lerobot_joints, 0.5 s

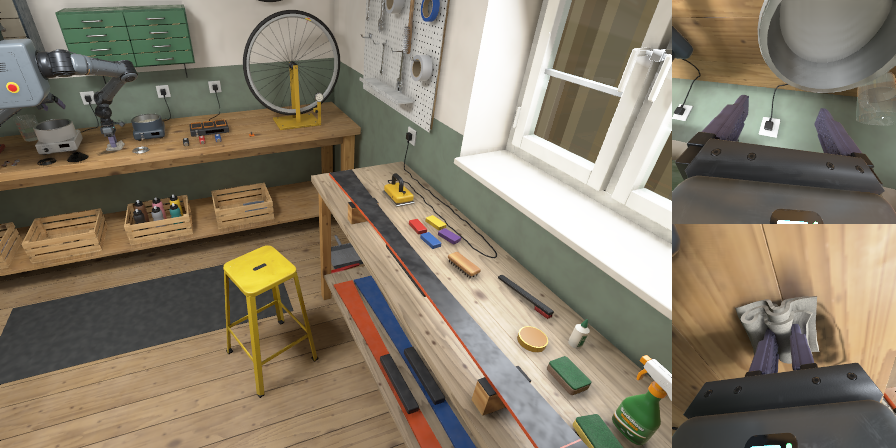R joints 69 49 -112 99 -53 -19 51, 383 -285 904, 0 0 -100, -100 8 0, 21. L joints 15 7 -43 115 13 -84 20, 504 -12 1134, 61 -22 -77, 25 96 -7, 94. Torso joints 692. Base. Camera -2287 -826 1877, 79 -27 -56, -33 -94 0
{"right_j1.pos": 68.6, "right_j2.pos": 49.4, "right_j3.pos": -112.1, "right_j4.pos": 99.1, "right_j5.pos": -53.3, "right_j6.pos": -19.4, "right_j7.pos": 50.7, "right_grip.pos": 23, "left_j1.pos": 15.5, "left_j2.pos": 7.1, "left_j3.pos": -43.2, "left_j4.pos": 114.7, "left_j5.pos": 13.1, "left_j6.pos": -84.5, "left_j7.pos": 19.9, "left_grip.pos": 100, "t1.pos": 692.4, "forward.pos": 0.0, "left.pos": 0.0, "turn_left.pos": 0.0}

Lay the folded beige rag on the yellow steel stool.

{"right_j1.pos": 73.2, "right_j2.pos": 54.0, "right_j3.pos": -109.5, "right_j4.pos": 108.4, "right_j5.pos": -60.8, "right_j6.pos": -19.5, "right_j7.pos": 55.6, "right_grip.pos": 18, "left_j1.pos": 15.5, "left_j2.pos": 7.1, "left_j3.pos": -43.2, "left_j4.pos": 114.7, "left_j5.pos": 13.1, "left_j6.pos": -84.5, "left_j7.pos": 19.9, "left_grip.pos": 100, "t1.pos": 692.3, "forward.pos": 0.0, "left.pos": -0.1, "turn_left.pos": 0.0}
